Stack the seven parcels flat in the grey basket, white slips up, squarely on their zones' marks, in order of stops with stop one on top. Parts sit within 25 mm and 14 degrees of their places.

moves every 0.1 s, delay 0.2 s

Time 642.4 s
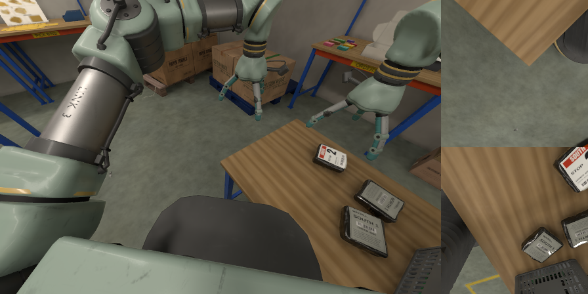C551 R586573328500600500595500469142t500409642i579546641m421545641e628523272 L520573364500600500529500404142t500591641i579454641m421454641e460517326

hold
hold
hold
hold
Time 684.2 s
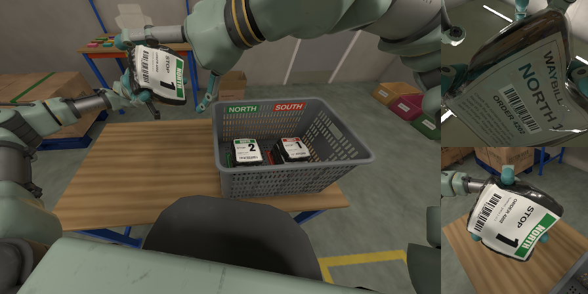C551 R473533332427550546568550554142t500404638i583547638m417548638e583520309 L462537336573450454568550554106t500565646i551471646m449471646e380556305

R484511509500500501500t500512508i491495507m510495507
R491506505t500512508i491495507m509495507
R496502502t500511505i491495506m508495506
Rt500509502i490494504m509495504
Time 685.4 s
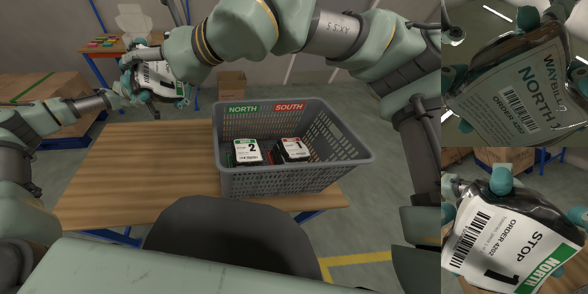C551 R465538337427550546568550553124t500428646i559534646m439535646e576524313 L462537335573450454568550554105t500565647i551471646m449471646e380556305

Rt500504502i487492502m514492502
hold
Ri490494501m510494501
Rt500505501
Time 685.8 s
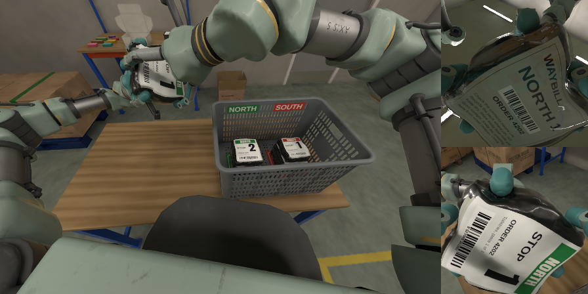C551 R465538337427550546568550553120t500428647i556533647m442533647e576524313 L462537336573450454568550554105t500565647i551471646m449471646e380556305

Rt500506500i491494500m509495501
Ri491494500m509495501
Rt500506500i490494500
Rt500507501m510494501
Ri490494501m510494501
Rt500507501m511494501 Lm510506500
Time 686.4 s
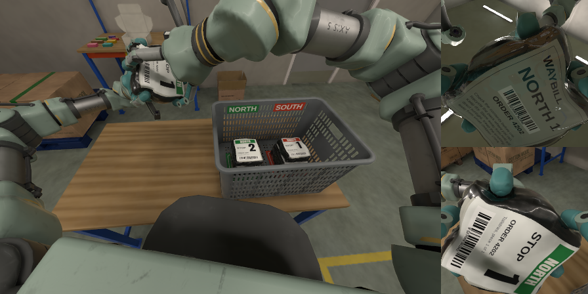C551 R465538337427550546568550553113t500431647i552530647m445532647e576524313 L462537336573450454568550554105t500565647i551471646m449471646e380556305

Ri490494500 L500499499t500502501i498500502m501500501
Rm510494500 Lt500518498i516490499m483490499
Rt500507500m510494500 L500499500t500524494i527484494m472484494
Rm510494500 Lt500521493i525485492m474485492
Rt500507500i491494500m511494500 L501499499i515491494m485491494
Rt500507501
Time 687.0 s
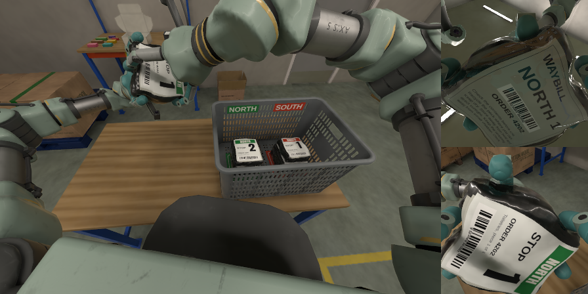C551 R465538337427550546568550553110t500433647i551530647m446531647e576524313 L462537336573450454568550554142t500585643i572459644m429459644e380556305

Ri490494500m511494500 Lt500501500i501499500
Rt500507501 Lt500501500
Rm511493500
R503497498 L500499499
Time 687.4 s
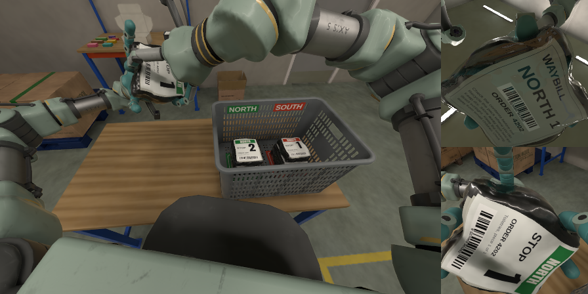C551 R465538337427550546568550553108t500434647i550530646m447531646e576524313 L462537336573450454568550554142t500593640i581453640m419453640e380556305

R509494495500500499500 L495503502t500499500
R517492492501499497500t500507500i490493500 L489507506
R526497493501497492500 L479515513503500504500
R533504497501494486500 L473520516506500508500
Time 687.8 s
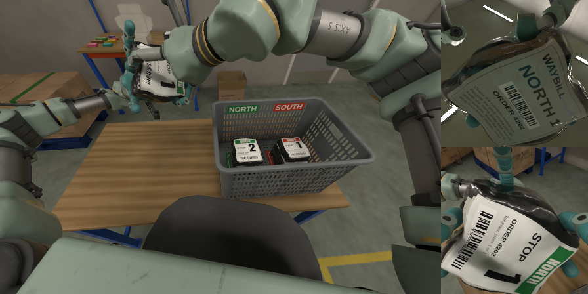C551 R466538336427550546568550553107t500435647i550530646m447531646e578523312 L461538337573450454568550554142t500593640i581453640m419453640e380557305

R535512502501492481500t500507501m512493501 L475519515509500513500e506496507
R534515505501490479500i490494500 L483515509511500516500
R532518506501489479500 L491510504512500519500
R533517507500489479500 L495508501512500519500
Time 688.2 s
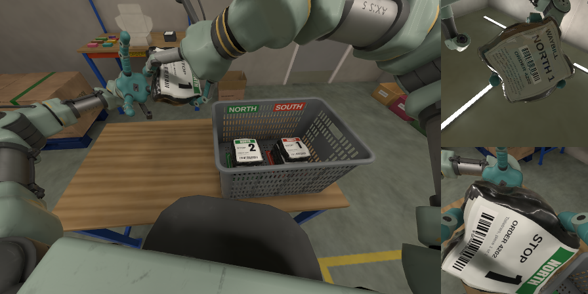C551 R478541336435564541572534561106t500435646i549529647m447530647e585518308 L452546342579464450561554558142t500593640i581453640m419453640e381556306

R532517507500489480500m511494500 L496507500512500519500
R532517507500488480500 L496507500513500519500
R531518507499487481500 L496507501513500520500
R532518507498487481500 L497507501513500520500
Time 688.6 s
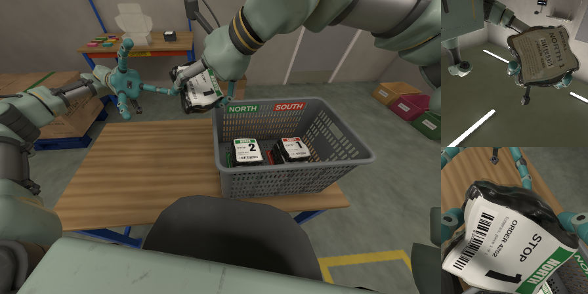C551 R490548339447578533569517570106t500435647i549529647m447530647e588515305 L449550343584491447548557567142t500593640i581453640m419453640e381551306

R532518508497487481500 L497507500512500519500
R532518508497486481500 L497506500512500519500
R531518508497485482500 L497506500512500519500
R531518507496485482500 L497507500513500520500
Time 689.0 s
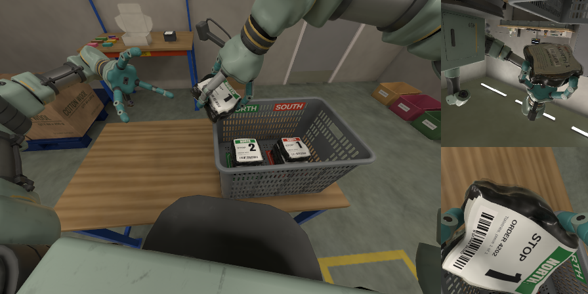C551 R500555342460588525561505579106t500435647i549529647m447530647e589513304 L448553344584516447536557574142t500593640i581453640m419453640e381545306

R531518507496485483500 L497508499513501520500
R531518507495485483500 L497507499513501519500
R531519507494484484500 L497507499513500519500
R530521507494484484500 L498507500513500519500
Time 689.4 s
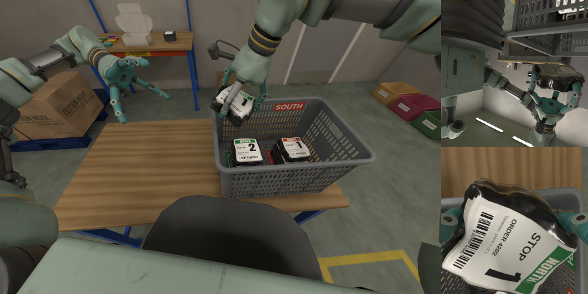C551 R512563345478597513543497590105t500435647i549529647m448530647e587511303 L446558345575546452522551583142t500593640i581453640m419453640e381539305

R528525507494483486500 L497508500513500520500
R525532506495482487500 L498508500512500519500e503483499
R519542504496480490500 L498508499512500519500e502482497
R513551502497479493500i490494500 L498508499512500519500
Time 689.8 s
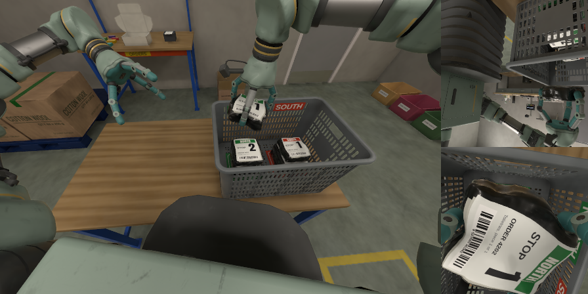C551 R522572348494600503523498597105t500435647i549529647m448530647e584512305 L444562345561569461510542590142t500593640i581453640m419453640e381533304

R507558500498479497500 L498508499513500519500
R504559499499481499500 L498508500513500519500
R501550498500487500500 L498507500513500519500
R500536498501493500500 L498508499512500520500
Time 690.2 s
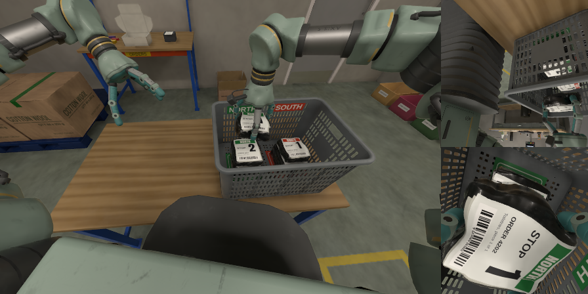C551 R526590349500600499501501600105t500435647i549528647m448530647e583522309 L443566346546584471503531595142t500593640i581453640m419453640e381528302

R500518499 L497508499513500520500
L498509499513500519500
R501499499 L498508499513500518500
L498508499511500518500
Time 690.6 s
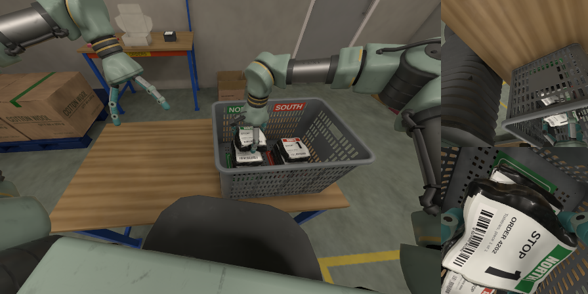C551 R526603349500600500492500600105t500435647i549528647m448530647e584528311 L441570347521597487497514599142t500593640i581453640m419453640e382524302

L499506499509500515500
L500505499507500511500
L500502499504500506500
L500500499
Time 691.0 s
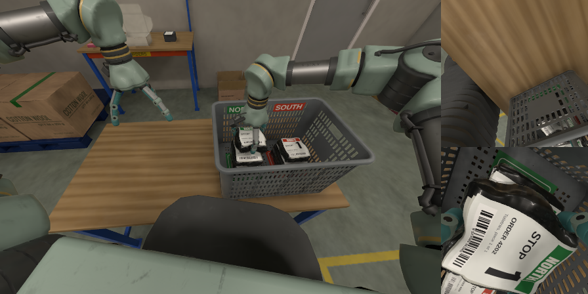C551 R526603349500600500492500600105t500435647i549528647m448530647e584528311 L439573347504600498495503600142t500593640i581453640m419453640e384521303

hold
hold
R500503499
R500510499
